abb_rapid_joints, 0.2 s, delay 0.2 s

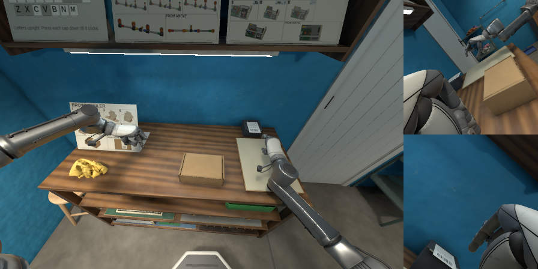R joints 3 37 -23 104 -45 -32 79, 652 -336 955, 73 -8 -68, 68 -2 74, 31, tips 13 18 134, 16 83 136, 7 47 81, -11 43 72. L joints 44 73 -48 95 134 -55 -72, 595 308 992, 6 -34 -94, -15 93 -34, 0, tips 22 -47 87, 19 -51 134, 7 -47 81, -11 -43 72. Torso joints 801. Base. Head 1 43. Camera 137 0 1505, 73 1 -69, 1 -100 0
T_ROB_R: MoveAbsJ [2.8,36.5,-22.9,103.5,-44.9,-32.1,78.8], vmax, fine, tool0;
T_ROB_R: g_MoveTo 31.4;
T_ROB_R: Set_thumb [13.2,17.6,134.0];
T_ROB_R: Set_index [16.3,83.2,135.7];
T_ROB_R: Set_middle [6.6,47.3,80.7];
T_ROB_R: Set_ring [-11.0,43.2,71.5];
T_ROB_L: MoveAbsJ [43.6,72.9,-47.9,94.7,134.3,-55.5,-72.2], vmax, fine, tool0;
T_ROB_L: g_MoveTo 0.0;
T_ROB_L: Set_thumb [22.4,-47.3,86.9];
T_ROB_L: Set_index [18.7,-50.6,134.1];
T_ROB_L: Set_middle [7.1,-47.2,80.7];
T_ROB_L: Set_ring [-11.1,-43.2,71.7];
Set_torso [801.3];
Set_base [0.0,0.0,0.0];
Set_head [0.6,43.1];

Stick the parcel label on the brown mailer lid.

T_ROB_R: MoveAbsJ [8.2,30.9,-17.7,89.4,-50.2,-20.9,83.3], vmax, fine, tool0;
T_ROB_R: g_MoveTo 24.7;
T_ROB_R: Set_thumb [13.7,23.5,133.6];
T_ROB_R: Set_index [16.9,73.9,134.7];
T_ROB_R: Set_middle [6.6,47.2,78.6];
T_ROB_R: Set_ring [-11.0,43.7,70.0];
T_ROB_L: MoveAbsJ [43.6,73.0,-47.9,94.7,134.3,-55.5,-72.2], vmax, fine, tool0;
T_ROB_L: Set_thumb [22.9,-47.3,87.0];
T_ROB_L: Set_index [18.4,-51.7,134.8];
T_ROB_L: Set_middle [7.1,-47.2,80.6];
T_ROB_L: Set_ring [-10.9,-43.4,72.1];
Set_base [0.1,0.0,0.0];
Set_head [0.5,43.2];
